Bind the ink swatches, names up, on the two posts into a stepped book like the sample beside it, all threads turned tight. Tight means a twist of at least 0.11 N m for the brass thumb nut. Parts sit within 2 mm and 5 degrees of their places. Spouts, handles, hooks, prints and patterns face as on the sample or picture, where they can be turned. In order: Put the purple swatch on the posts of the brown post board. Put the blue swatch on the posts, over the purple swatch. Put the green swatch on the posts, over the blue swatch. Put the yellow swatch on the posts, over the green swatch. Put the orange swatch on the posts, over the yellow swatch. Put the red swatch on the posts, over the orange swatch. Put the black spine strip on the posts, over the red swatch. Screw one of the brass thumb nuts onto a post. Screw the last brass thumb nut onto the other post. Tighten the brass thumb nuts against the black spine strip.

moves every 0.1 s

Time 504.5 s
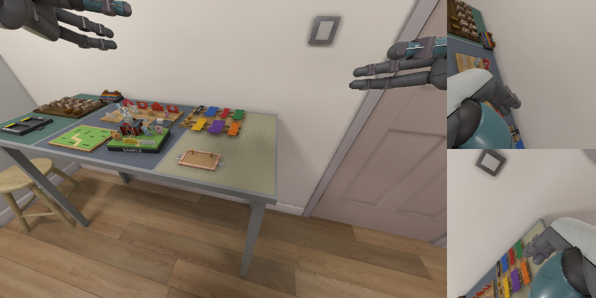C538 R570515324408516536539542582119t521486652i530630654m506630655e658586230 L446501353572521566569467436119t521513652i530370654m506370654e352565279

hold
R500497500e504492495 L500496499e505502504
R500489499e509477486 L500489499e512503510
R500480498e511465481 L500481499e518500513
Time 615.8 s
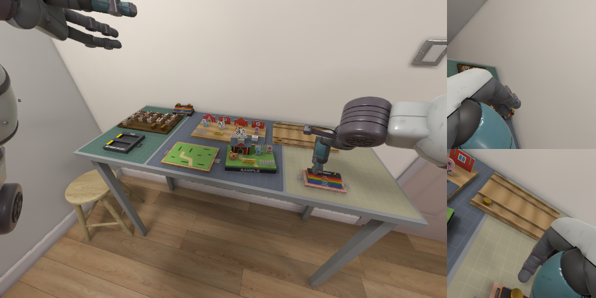C538 R584598352501600499530501595016t521533653i523584655m509555593e659519250 L447501357572520566569467435119t521514652i530370654m506370654e371581296

R501500500501461502500e514503469
R501502500500464502500
R500500500500466502500e506499484
R500501500500469502500
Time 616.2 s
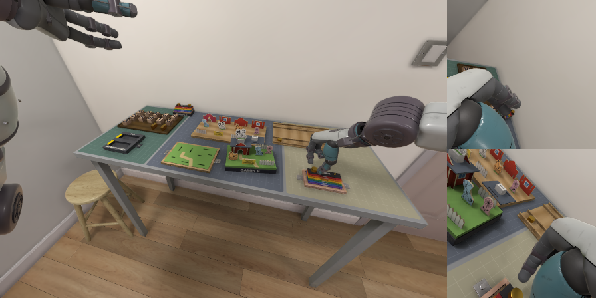C538 R584598351502600500475501597016t521533653i523584655m509555593e664519241 L447501357572520566569467435119t521514652i530370654m506370654e371581296

R501500500500471502500
R501501500499471502500
R500500501500470502500e502520503
R500500501500470502500e502531507
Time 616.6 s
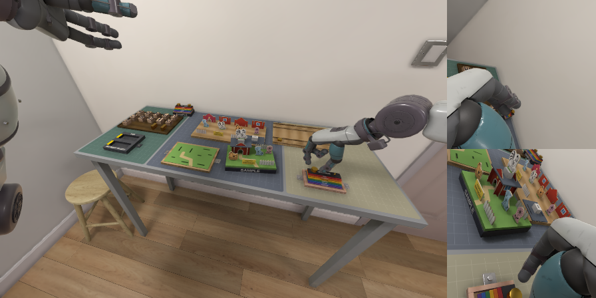C538 R584598352501600501435500576016t521533653i523584655m509555593e665523240 L447501357572520566569467435119t521514652i530370654m506370654e371581296

R501502500499470501500
R500501500499466501500
R499500500499463501500
R500500500499460501500
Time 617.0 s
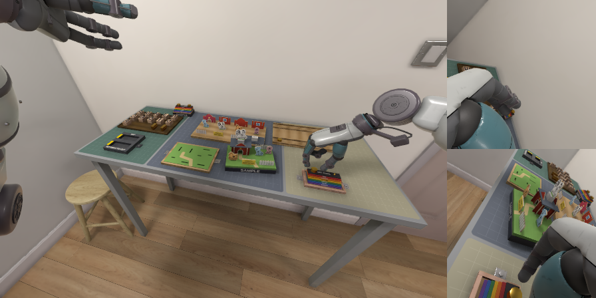C538 R585598352500600501407500536016t521533653i523584655m509555593e663532247 L447501357572520566569467435119t521514652i530370654m506370654e371581296

R500501500499454500500e481507539
R500501500499449500500
R499500501498447500500e471503548
R499501500498447499500
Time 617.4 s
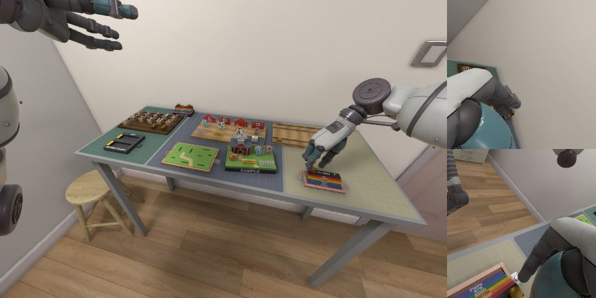C538 R585599351499600502407500464016t521533653i523584655m509555593e653535265 L447502357572521566569467436119t521514652i530370654m506370654e370581295

R499500501499447499500e467492544
R500499500499448499500e468488539
R500498500499448498500e468488536
R500501500499452498500e472481528
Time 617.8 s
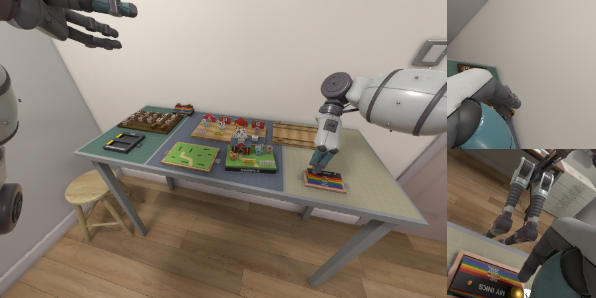C538 R585599351498600501460500408016t521533653i523584655m509555593e641532280 L447501357572521566569467436119t521514652i530370654m506370654e371581296

R499504501499464498500e479482519
R500508499499478498500e487488511
R501506499499490498500
R501502500
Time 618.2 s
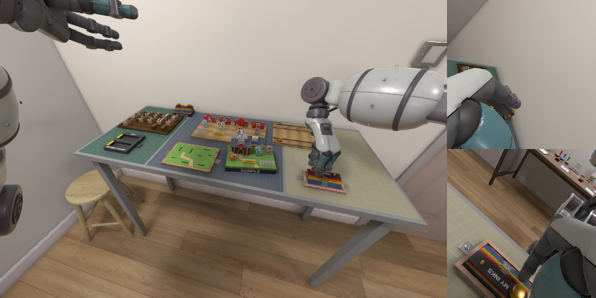C538 R585601351499600500497500400016t521533653i523584655m509555593e635527286 L447502358572520566569467435119t521514652i530370654m506370654e371581295

hold
hold
Rt500503500i501495500
Rt500506500i501493500
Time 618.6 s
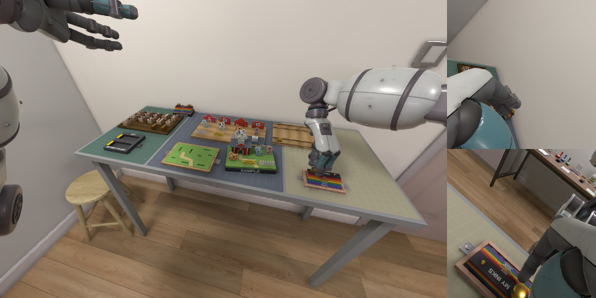C538 R585601351500600500497500400013t521534653i523581655m509555593e635527286 L447502358572520566569467435119t521514652i530370654m506370654e371581295

Rt500506500i501493500
Rt500505500i501493500
Rt500505500
Rt500502499i500496499
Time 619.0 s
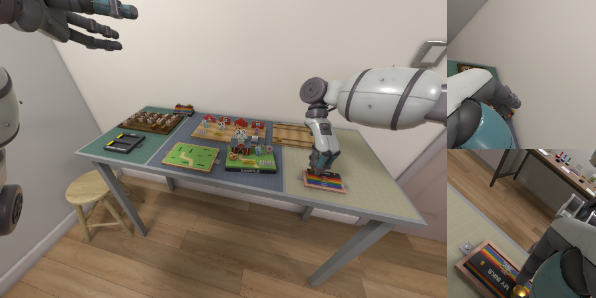C538 R585601351500600500497500400006t521539654i524576656m509555593e635527286 L447502358572520566569467435119t521514652i530370654m506370654e371581295

Rt500504499i500495498m500500497
Ri501495498m500499496
R500500500500504500500
R500500500501516500500m500500496
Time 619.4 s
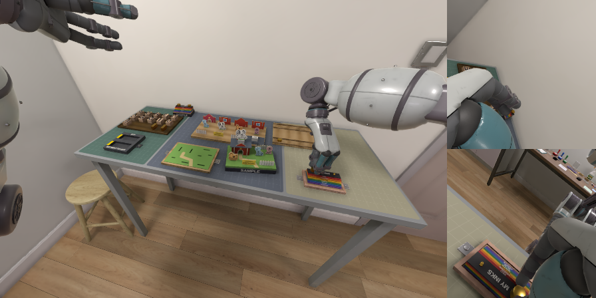C538 R585601351500600500491500400006t521538654i524575655m509554589e635527286 L447502358572520566569467435119t521514652i530370654m506370654e371581295

R500501500501531500500e513503488
R500501499500544500500t501504499m500500497
R501501499500552500500e527505472
R501501500500555501500e531501464
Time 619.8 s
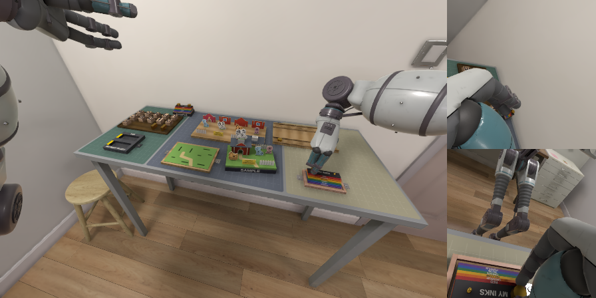C538 R584601351501600500431501428006t521539653i524575655m509554586e643528278 L447501357572520566569467435119t521514652i530370654m506370654e371581295

R501500500500555501500
R501500500501555501500e534500453
R500501499501555501500
R500500500501551501500e527495452
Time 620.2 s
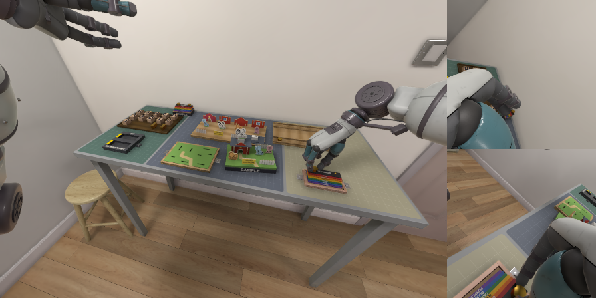C538 R584600351502600499400502501006t521539653i524575655m509554585e656527260 L447501357572520566569467435119t521514652i530370654m506370654e371580296

R500500500501547501500
R500500500502541501500t502504499i500497499m500501499e515489466
R500501500502535501500
R500500500501532501500
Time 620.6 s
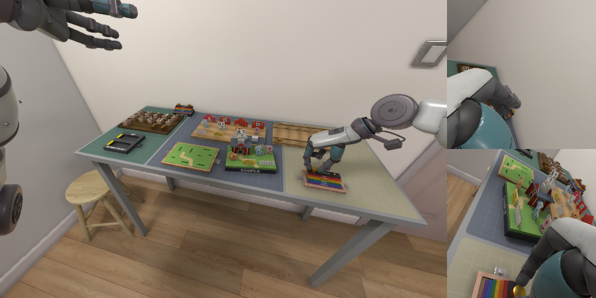C538 R584601352500600499417501556006t521539653i524575655m509555585e662524246 L447501357572520566569467435119t521514652i530370654m506370654e371581296

R500501500501531500500e504485484
R500501499501529499500
R500500499501528499500e502496492
R500500500501528500500e504508493
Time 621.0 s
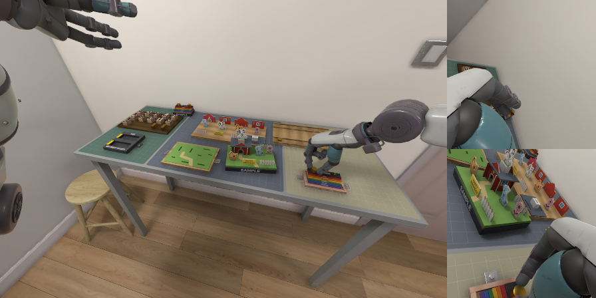C538 R585600351500600499449501586006t522539653i524576655m509555584e664519241 L447501357572520566569467435119t521514652i530370654m506370654e371581296

R500500501501528500500e503515498
R500501500500531499500e504520500
R500500500501533499500
R500500501501535499500
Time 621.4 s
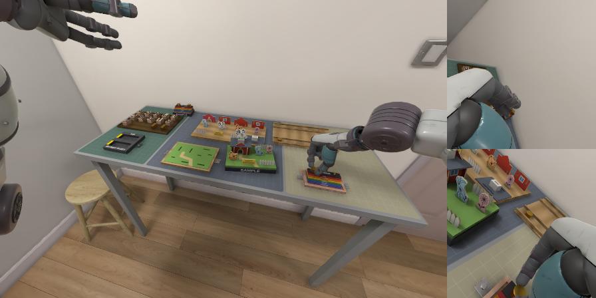C538 R584600351499600500494500600006t522539653i524576655m509555584e664525241 L447501357572520566569467435119t521514652i530370654m506370654e370581296

R499499501501539499500
R499500500500542498500
R500500500500546498500e479495542
R500500500500551498500e473492549
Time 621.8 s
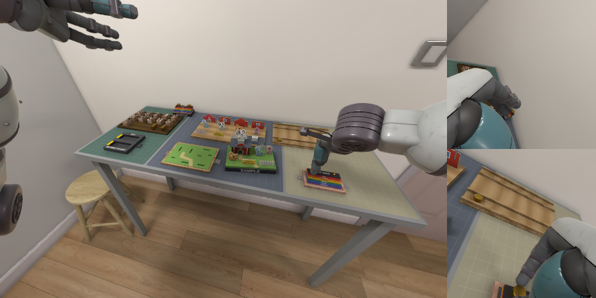C538 R584601352498600501556500583006t522539653i524576655m509555584e659525253 L447502358572520566569467435119t521514652i530370654m506370654e370581296

R499499500499554498500e466491554
R499500500499555498500
R499500500499550498500e465492545
R499500500498541498500e466476536
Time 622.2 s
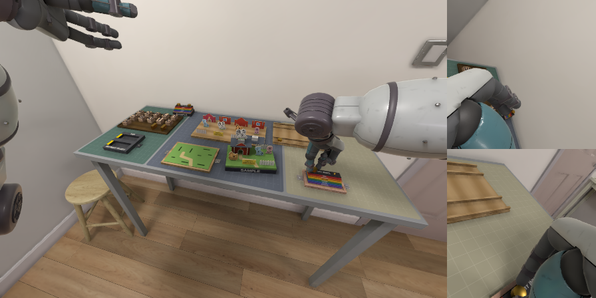C538 R584601351498600502598501520006t521539653i524576655m509555584e646522273 L447501357572521566569467436119t521514652i530370654m506370654e370581295

R499498499498528498500e474476524
R499498499498513498500
hold
hold
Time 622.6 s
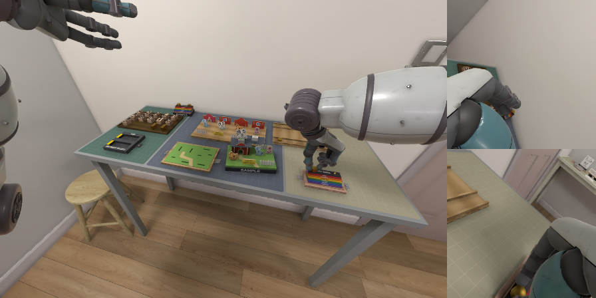C538 R584600351500600500600500502006t522539653i524576655m509555584e639516279 L447501357572520566569467435119t521514652i530370654m506370654e371581296

R501500500500500500500
R500500500
hold
Rt501502499i500497499
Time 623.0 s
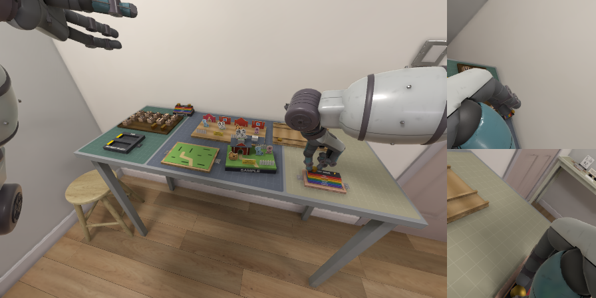C538 R584600351500600500600500502006t522539653i524576655m509555584e639516279 L447501357572520566569467435119t521514652i530370654m506370654e371581296

Rt500501500i500499500
Rt500499500i500501500
hold
Rt500499500i500501500
